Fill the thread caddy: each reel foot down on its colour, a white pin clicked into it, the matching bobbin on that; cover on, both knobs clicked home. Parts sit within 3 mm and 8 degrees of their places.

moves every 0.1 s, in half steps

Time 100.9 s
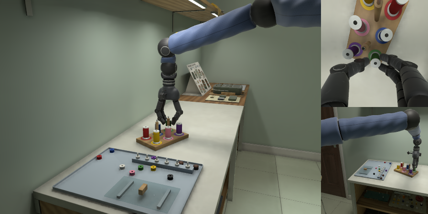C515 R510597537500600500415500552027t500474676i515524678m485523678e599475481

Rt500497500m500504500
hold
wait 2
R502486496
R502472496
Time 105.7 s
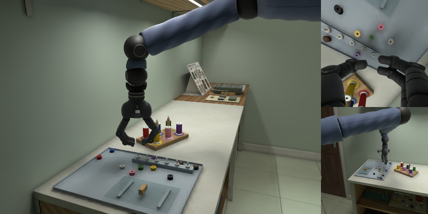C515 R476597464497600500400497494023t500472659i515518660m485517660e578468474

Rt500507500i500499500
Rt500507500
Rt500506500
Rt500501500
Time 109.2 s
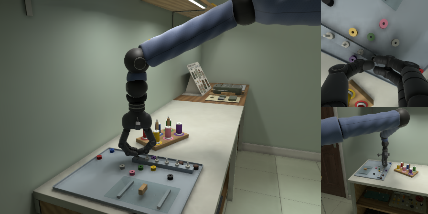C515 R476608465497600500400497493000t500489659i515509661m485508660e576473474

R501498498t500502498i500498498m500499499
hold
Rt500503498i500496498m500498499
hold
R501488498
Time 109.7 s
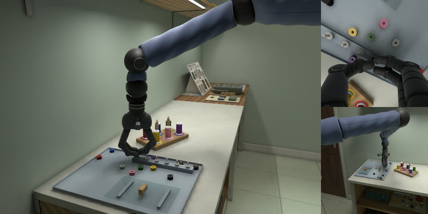C515 R476608465497600499400497493000t500489658i515509660m485507659e576473474

R501480498
R502474496
R501472498
R502466505500498500500
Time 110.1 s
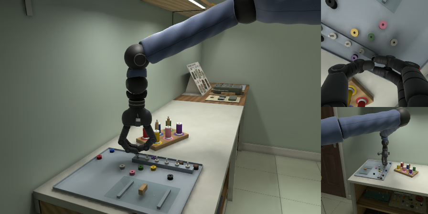C515 R476604465497600500400497493000t500489658i515509660m485507659e577471474

R502460516500494500500
R504458535500490500500
R507456553501486498500e511478500
R511454575501484498500e509478500
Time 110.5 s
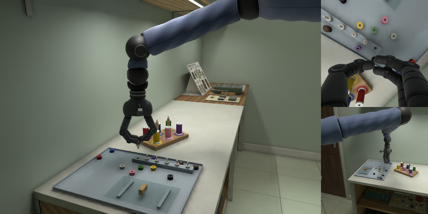C515 R477596472497600499401497487000t500489658i515509660m485507659e580467475

R509450589500482500500e508488501
R512456597500482500500e513506506
R511460599502482501500e507512505
R513466600503482499500e494506499
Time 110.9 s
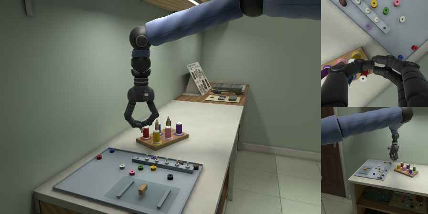C515 R479588489497600498403497475000t500489658i515509660m485507659e584466476

R510470592503482499500e483500495
R508478580503484499500e479500493
R507488564502486501500e479500493
R505500544502488501500e476508494
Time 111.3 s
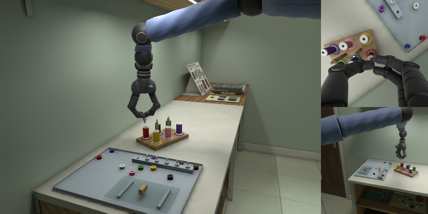C515 R481584510497600498407497463000t500489658i515509660m485507659e583465475

R505508528503490499500
R504514511
R502512501
R502508496
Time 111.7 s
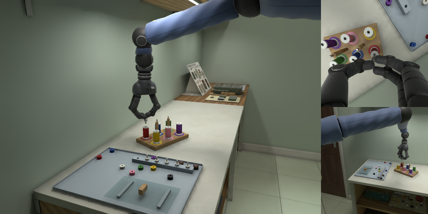C515 R482587514498600499409498458000t500489658i515509660m485507659e581466475

R502502496
hold
hold
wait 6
R502500496
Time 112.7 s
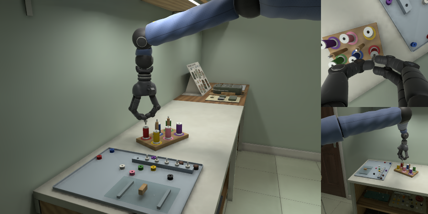C515 R482587514498600499409498458000t500489658i515509660m485507659e581467475

R502502496
R502504496
R502504496
R502506496
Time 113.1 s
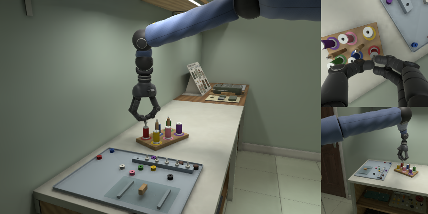C515 R482589514498600499409498458000t500489658i515509660m485507659e581467475

R502506496
R502506496
R501504498
R501504498499500502500
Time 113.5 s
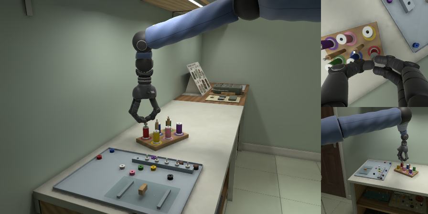C515 R481591514498600499409498458000t500489658i515509660m485507659e580468475

R502506496
Re491520500
hold
hold
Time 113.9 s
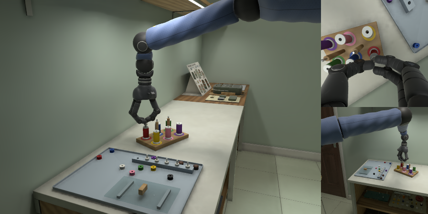C515 R482592513497600498409497458000t500489658i515509660m485507659e581470475

hold
hold
R501500498
R501504498
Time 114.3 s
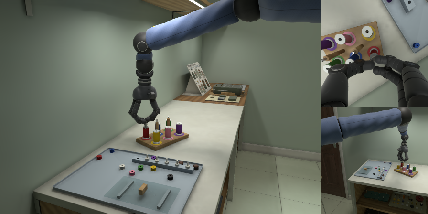C515 R481592513497600498409497458000t500489658i515509660m485507659e581470475

R502508496
R502508496
R502508496
R502508496
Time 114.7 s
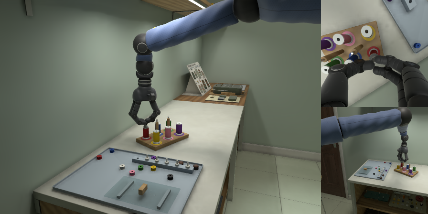C515 R481593513497600498409497458000t500489658i515509660m485507659e580471475

R502510496
R502512496
hold
hold
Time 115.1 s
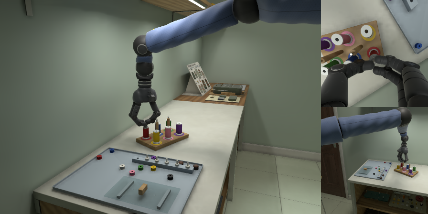C515 R481595513497600498409497459000t500489658i515509659m485507659e580471475

R502504496
hold
R502502496
R502500496
R502496496t500502500
Rt500501500i500499500
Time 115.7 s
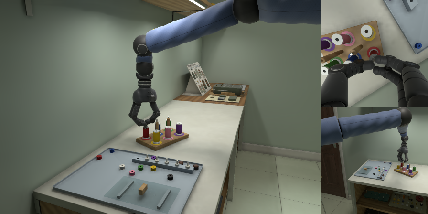C515 R481595513497600498409497458000t500489658i515509660m485507659e580471475

R502496496t500499500i500501500m500501500
Rt500498500i500502500m500502500
Rt500496500i500504500m500504500
Rt500495500i500505500m500505500
Rt500493501i500507500m500508501
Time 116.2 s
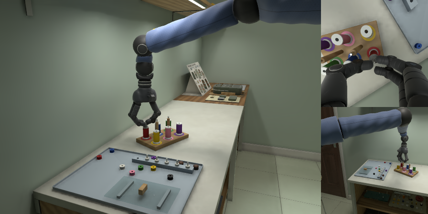C515 R481595513497600498409497458005t500485658i515513659m485511659e580471475

Rt500493501
Rt500494501
Rt500495501
Rm500501500
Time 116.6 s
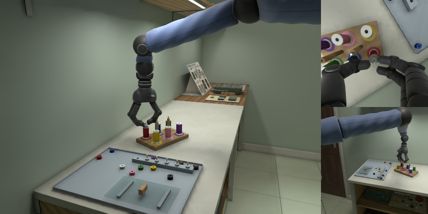C515 R481595513497600498409497458016t500478658i515517660m485516660e580471475

Rt500502500
Rt500504500
hold
hold
R501482498
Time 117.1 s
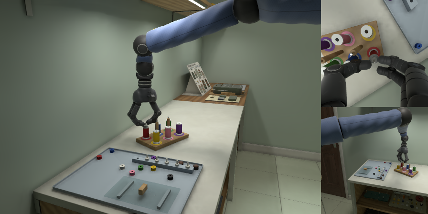C515 R481595513497600498409497458013t500481659i515517660m485517660e580471475

R502468496
R502456490
R503456477
R504460456
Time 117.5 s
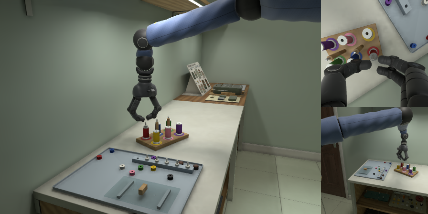C515 R482587512497600499409497459013t500482659i515517660m485517660e583468476

R505468434
R507480414
R508490397e514496504
R510504388e510498502
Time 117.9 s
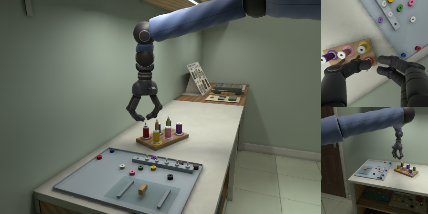C515 R483583495497600499409497459013t500482659i515517660m485517660e588466477

R509512386498498499500
R510520388
R508522397
R508528407e487514499
